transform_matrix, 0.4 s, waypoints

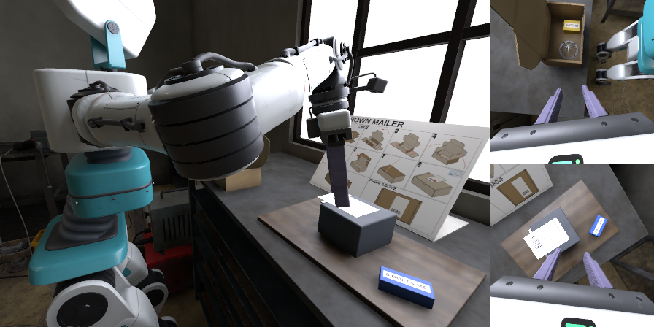R 443 -461 141, 15 -16 -98, -69 -72 1, 58. L 414 266 161, 0 -31 -95, -98 -18 6, 50. Base. Camera 68 -731 324, 48 83 -28, 87 -49 1
right matrix: 0.703 -0.694 0.152 0.443 -0.676 -0.720 -0.157 -0.461 0.218 0.008 -0.976 0.141; gripper: 0.058
left matrix: 0.186 -0.983 -0.001 0.414 -0.933 -0.177 -0.312 0.266 0.307 0.059 -0.950 0.161; gripper: 0.050
base: 0.000 0.000 0.000

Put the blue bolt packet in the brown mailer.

right matrix: 0.496 -0.859 0.129 0.454 -0.830 -0.512 -0.222 -0.578 0.256 0.003 -0.967 0.129
left matrix: 0.186 -0.983 -0.001 0.413 -0.934 -0.176 -0.312 0.266 0.306 0.059 -0.950 0.161
